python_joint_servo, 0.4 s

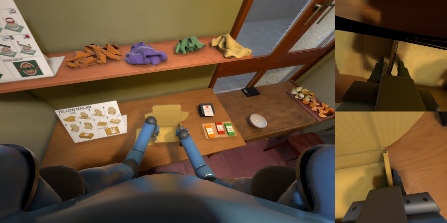R joints -20 -4 85 -16 -53 22, 502 -115 28, 54 -4 -84, 5 -100 8, 15. L joints -15 8 77 0 -85 18, 469 111 24, 0 0 -100, 5 -100 0, 40. Torso joints 819. Base. Head 0 56. Camera 100 -1 913, 56 0 -83, 0 -100 0
right.servo_j([-0.348, -0.065, 1.491, -0.283, -0.921, 0.392])
right.gripper.move(0.015)
left.servo_j([-0.261, 0.146, 1.343, 0.000, -1.487, 0.313])
left.gripper.move(0.040)
torso.move(0.819)
base.move(0.000, 0.000, 0.000)
head.move(-0.001, 0.977)

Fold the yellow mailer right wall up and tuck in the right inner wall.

right.servo_j([-0.369, -0.063, 1.472, -0.352, -0.914, 0.436])
right.gripper.move(0.010)
left.servo_j([-0.256, 0.142, 1.351, 0.001, -1.491, 0.308])
head.move(0.002, 0.977)
